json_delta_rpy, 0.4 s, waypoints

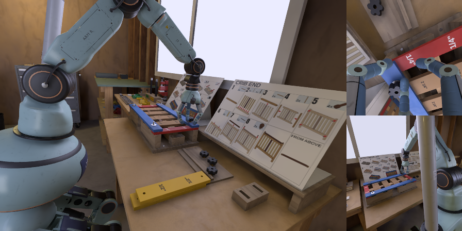R 484 -39 111, 0 0 -100, -55 84 0, 45, tips 0 -33 146, 29 16 146, -21 13 144. Base. Camera 81 -642 340, 45 85 -28, 89 -45 8

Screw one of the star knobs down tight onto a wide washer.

{"arm": {"position": {"x": 7.6, "y": 14.8, "z": -0.7}, "rotation": {"roll": 0.1, "pitch": 0.0, "yaw": 4.3}, "grip": 0.37, "thumb": {"thumb_x": 0.0, "thumb_y": -0.1, "thumb_z": 0.0}, "index": {"index_x": 0.0, "index_y": 0.1, "index_z": -0.1}, "middle": {"middle_x": -8.5, "middle_y": 8.8, "middle_z": 2.9}}, "base": {"forward": 0.3, "left": 0.0, "turn_left": 0.0}}
